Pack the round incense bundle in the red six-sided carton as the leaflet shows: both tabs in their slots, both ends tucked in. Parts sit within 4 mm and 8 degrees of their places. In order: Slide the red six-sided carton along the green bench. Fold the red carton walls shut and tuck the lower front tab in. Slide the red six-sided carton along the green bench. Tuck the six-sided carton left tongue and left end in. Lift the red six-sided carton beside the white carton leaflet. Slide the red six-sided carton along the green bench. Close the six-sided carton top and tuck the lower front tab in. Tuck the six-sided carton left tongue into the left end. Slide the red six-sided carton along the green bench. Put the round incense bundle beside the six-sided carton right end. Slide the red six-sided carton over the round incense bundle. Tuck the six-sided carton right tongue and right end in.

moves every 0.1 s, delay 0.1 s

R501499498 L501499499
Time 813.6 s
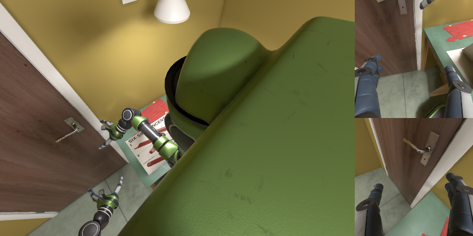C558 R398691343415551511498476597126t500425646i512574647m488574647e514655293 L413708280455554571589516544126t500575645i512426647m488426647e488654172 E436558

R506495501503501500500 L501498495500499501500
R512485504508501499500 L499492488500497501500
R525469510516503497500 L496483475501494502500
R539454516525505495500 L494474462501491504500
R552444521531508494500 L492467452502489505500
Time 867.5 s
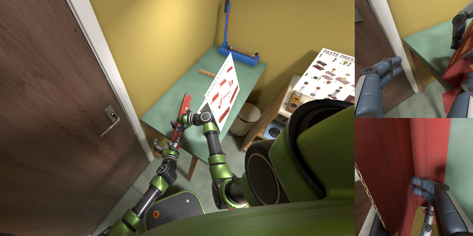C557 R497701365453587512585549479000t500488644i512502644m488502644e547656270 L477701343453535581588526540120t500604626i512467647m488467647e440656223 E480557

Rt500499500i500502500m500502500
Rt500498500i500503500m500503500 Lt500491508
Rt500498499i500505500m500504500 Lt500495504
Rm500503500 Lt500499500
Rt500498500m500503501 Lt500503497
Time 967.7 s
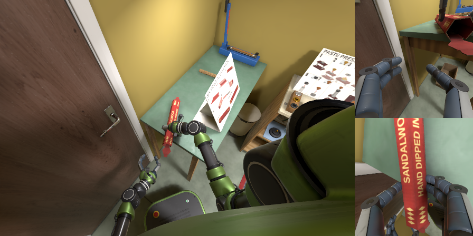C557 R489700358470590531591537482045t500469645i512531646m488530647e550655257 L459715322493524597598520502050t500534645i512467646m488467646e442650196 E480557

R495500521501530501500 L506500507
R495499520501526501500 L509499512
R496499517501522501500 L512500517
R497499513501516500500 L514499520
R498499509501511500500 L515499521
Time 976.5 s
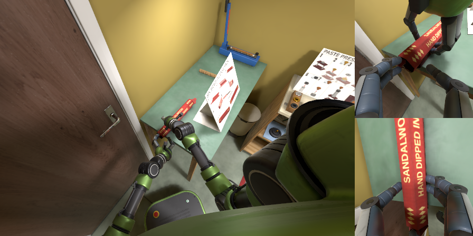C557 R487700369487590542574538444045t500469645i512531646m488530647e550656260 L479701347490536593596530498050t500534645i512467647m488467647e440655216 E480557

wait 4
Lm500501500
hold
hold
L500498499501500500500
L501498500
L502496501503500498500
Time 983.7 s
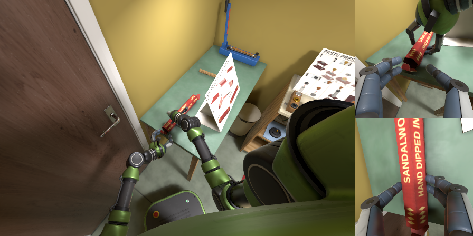C557 R495700379486590542574538444045t500469645i512531646m488530647e547656265 L481692349524537590594514469050t500534645i512467647m488467646e443655220 E480557

R507499507 L508497509498507498500
hold
hold
hold
hold
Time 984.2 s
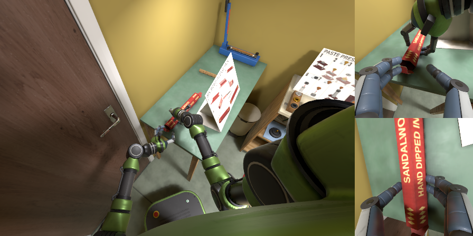C557 R498700383486590542574538444045t500469645i512531646m488530647e547656267 L485691353534538586591510460050t500534645i512467647m488467646e444656227 E480557

hold
hold
hold
R499499499
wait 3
L498500505502500499500
L496501512503500498500
L496505517504499497500
L497509517504499496500
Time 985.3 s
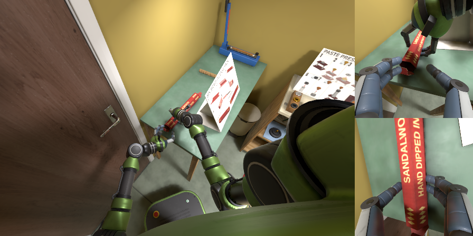C557 R498700383487590542574538444045t500469645i512531646m488530647e547656267 L484691355534536587591510460050t500534645i512467647m488467646e444656228 E480557

L500513514504500497500
L502515509504500498500
L503514505
R500499499 L502514502501500499500
L500512499499500500500
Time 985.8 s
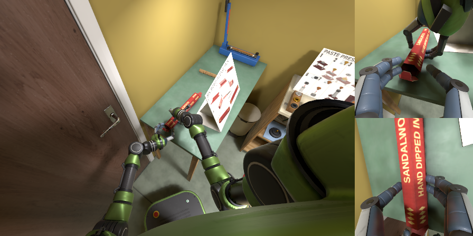C557 R498700383487590542574538444045t500469645i512531646m488530647e547656267 L484696360535530589592508461050t500534645i512467647m488467646e444655234 E480557

L499511497498500501500
L498510495497500502500
L498510494497500503500
L499509495497500503500
L500509496497500503500
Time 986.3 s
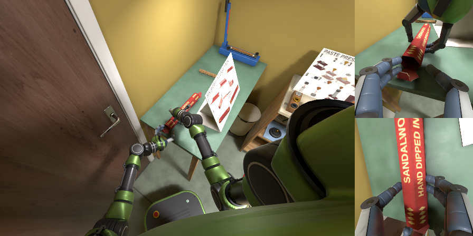C557 R498700383487590542574538444045t500469645i512531646m488530647e547656267 L484701360535533588592509461050t500534645i512467647m488467646e444655235 E480557

L500508498
L500506499
L500504499
hold
hold
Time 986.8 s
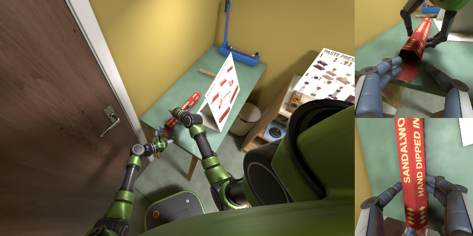C557 R498700383487590542574538444045t500469645i512531646m488530647e547656267 L484704359534536587591510460050t500534645i512467647m488467646e444655236 E480557

Lm500500501
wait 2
Rt500514496i500489498m500489497 L500502499
Rt500523492i500482496m500482495 L500503499
Rt500526491i500479495m500479494
Rt500525491i500479494m500479494
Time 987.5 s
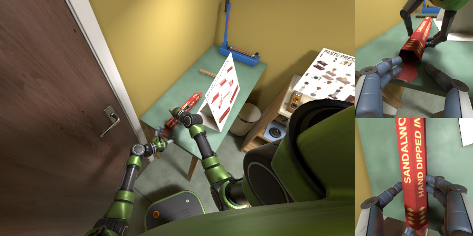C557 R498700383486589543574538444042t500471644i512530646m488529646e547656268 L484704359534536587591511460050t500534645i512467647m488467647e444655236 E480557

Rt500524492m500480494
Rt500523493i500480495
Rm500481495
hold
Rt500522493i500481495
hold
Rm500482495
hold
Rt500511497i500490498m500491498
Rt500499500i500499500m500499500
Ri500501500m500501500
hold
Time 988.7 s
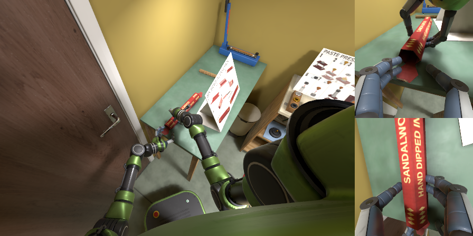C557 R498700383487589543574538444044t500469644i512531646m488530647e547656268 L484704359533536587591511461050t500534645i512467647m488467647e444655236 E480557

Lm500499500
Ri500499500m500499500
Rt500502500
hold
Ri500498500m500498500
Rt500502500
Rm500498499
Rt500503499i500497499m500498499
Rt500500499i500500499m500501499
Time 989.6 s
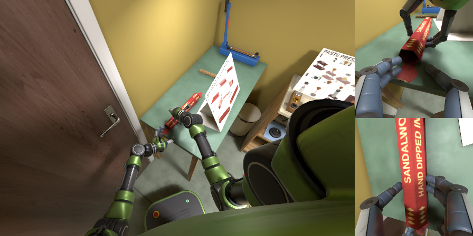C557 R498700383486590542574538444045t500469644i512532647m488531647e547656268 L484704359534536587591511460050t500534645i512467647m488467646e444655236 E480557

R500497497t500499499i500501499
R499493494m500501500
R498490488t500499500i500501500m500501500
R497488483
R497490478m500502500 Lm500500501
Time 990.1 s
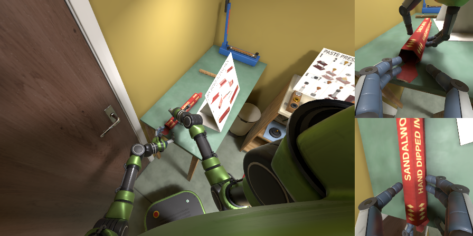C557 R498698381487589543574538444047t500468644i512533646m488532646e547656266 L484704359533536587591511460050t500534645i512467647m488467646e444655236 E480557

R497492475t500498501
R497496473
R498499473t500498501
R499502477t500499501i500501501
R500502483t500499501
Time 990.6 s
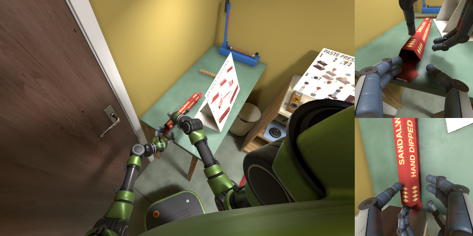C557 R496696372487590543574538444050t500466645i512533646m488534646e550655259 L484704359533536587591511460050t500534645i512467647m488467647e444655236 E480557

R500504490
R500504495
R501505498
R501505498
R502505498
